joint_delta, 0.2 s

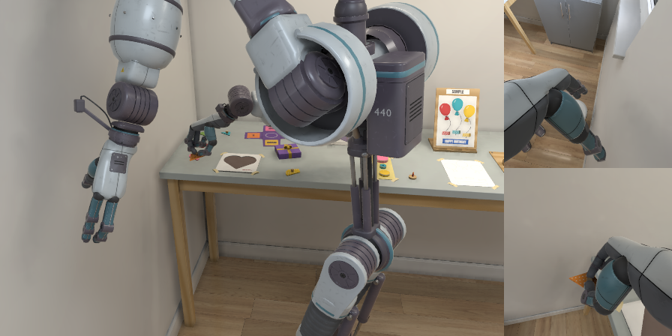R joints 35 39 -43 117 32 -67 60, 608 -56 115, 0 40 -92, 100 2 0, 0, tips 24 44 133, 27 71 135, 9 55 83. L joints 146 -7 142 142 147 8 170, 365 513 272, 58 18 -80, 75 -51 42, 119, tips 21 14 152, 30 -130 154, 6 -130 154. Torso joints 569. Base. Camera -440 938 788, 56 -69 -45, -79 -62 -2

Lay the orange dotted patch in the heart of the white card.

R471550520508531541478500t501503499i501497499m500500500 L500499500500501500500500 B500500500
